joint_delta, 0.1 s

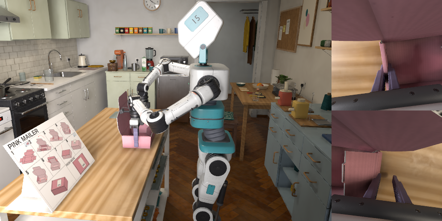R joints 101 32 -118 102 95 -66 67, 445 -140 48, 0 0 -100, 0 -100 0, 38. L joints 60 31 -69 100 65 -99 63, 443 132 25, 0 1 -100, 1 -100 -1, 9. Torso joints 406. Base. Camera 164 1541 640, 7 -96 -28, -100 -8 0

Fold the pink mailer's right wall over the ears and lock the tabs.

R491583509526506535435502 L501481496494499503513495 B500500500
